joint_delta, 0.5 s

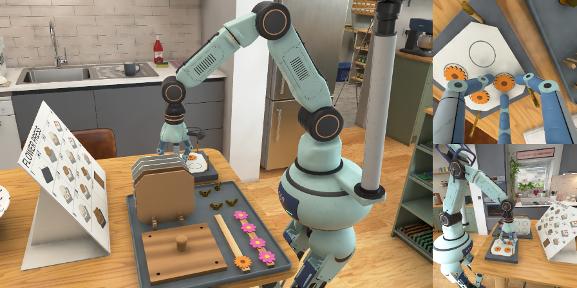R joints 8 20 105 1 48 -33, 459 -63 997, -1 0 -100, 91 42 0, 42, tips 0 -30 146, 24 14 146, -25 14 146. Torso joints 287. Base. Camera 654 996 1545, -28 -87 -40, -96 29 2

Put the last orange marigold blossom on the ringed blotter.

R495482497499521513510t500495500i506503500m496504500 B500500500
